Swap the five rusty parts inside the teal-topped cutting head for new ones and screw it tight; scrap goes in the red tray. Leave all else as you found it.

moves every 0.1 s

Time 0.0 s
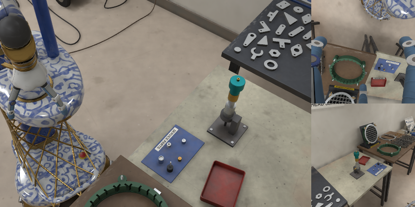C551 R421702413500600499580500560142t500418647i571541647m429541647e384648485

hold
B502504500
B507513500
B513525500
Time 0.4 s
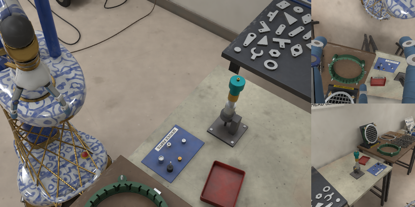C551 R425702414500600499580500560142t500418647i571541647m429541647e387648486

B519536500
B524545500
B528550501
B529553501
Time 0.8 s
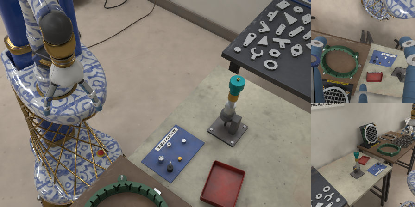C551 R448702417500600499580500560142t500418647i571541647m429541647e408648489

B528552500
B526549500
B522541500
B517532500
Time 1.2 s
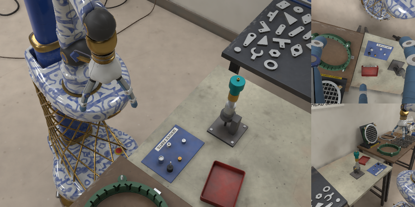C551 R469702421500600499580501560142t500418647i571541647m429541647e432648493

B511520500
B504509500
hold
hold
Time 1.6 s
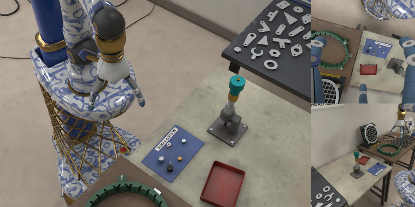C551 R475702422500600499580500560142t500418647i571541647m429541647e438648494

hold
hold
R508501504500516500500t500505500i495497500m505497500
R517502508500532500500t500511500i491495500m509495500
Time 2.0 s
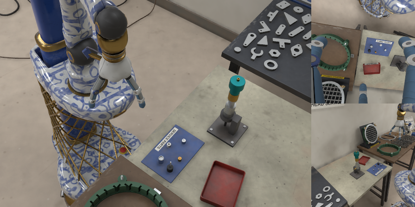C551 R477702423500600499589500546141t500421647i568539647m432539647e438648494

R527504511500537500500t500512500i490494500m510494500
R533506514500537500500t500510500i491495500m509495500
R539506517500537500500t500507500i491495500m509495500
R542507519500537500500t500505500i491495500m509495500
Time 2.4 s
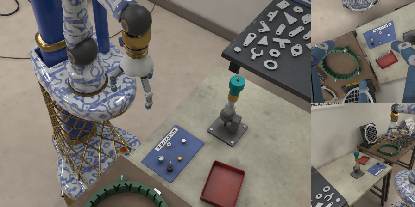C551 R492705429499600499600501491114t500434647i556532647m444532647e441648493

R544507519500537499500t500505500i491495500m509495500
R544507518500537499500t500506500i491495500m509495500
R544507519501537499500t500507500i491494500m509495500
R544507519501538499500t500508500i491494500m509494500
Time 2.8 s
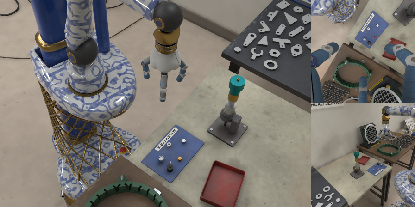C551 R512708438499600499579500439093t500441647i546526647m454526647e448649489

R544507519500538499500t500508500i490494500m510494500
R544507519500537500500t500508500i490495500m510494500
R544507519500537500500t500508500i495498500m505498500
R543508518500538499500t500508500i496498500m504498500
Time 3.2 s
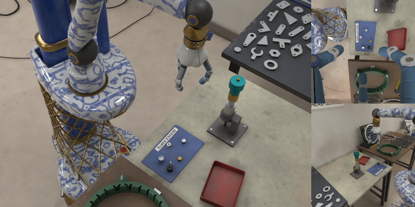C551 R531711446499600500534500406073t500451647i536521647m464521647e459651485

R543508518500538499500t500510500
R544508518500537499500t500509498i486491496m514491496
R544509518500537499500t500502500i499499500m501499500
R543509518500537499500t500505499i497498499m504498499
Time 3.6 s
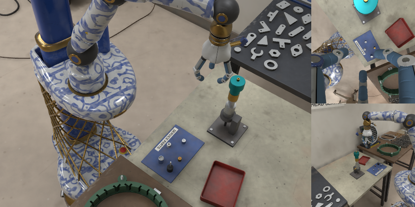C551 R548714454499600500485500401055t500460646i529516645m471516645e473657483

R541509517500538500500t500500501i506504501m494504501
R538510515500538500500t500501500
R532511513499537499500
R525510511499537499500
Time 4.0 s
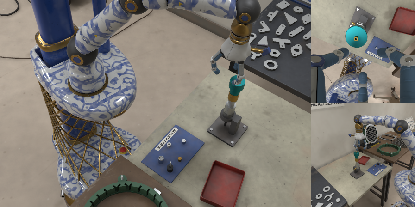C551 R566719461500600500429499430063t500460647i534520646m466520646e488666484

R517509507500537500500
R511509504500535500500
R505505502500522499500
hold
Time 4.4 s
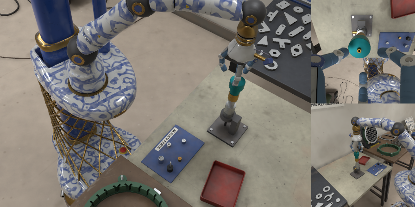C551 R570722463500600500407500463063t500460646i534520646m466520646e493669486

hold
R500500499500500500500
hold
R501501500
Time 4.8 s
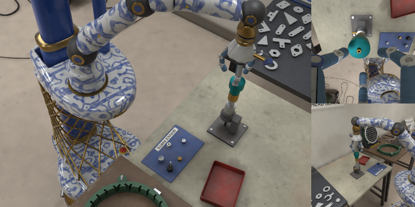C551 R570722463500600500407500464063t500460646i534520646m466520646e493669486

R505504499
R510510499
R510517499
R506520500
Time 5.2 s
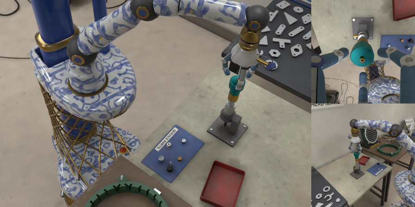C551 R574728463500600500407500463063t500460646i534520646m466520646e496672485

R502519500
R500514500
R500507500
hold
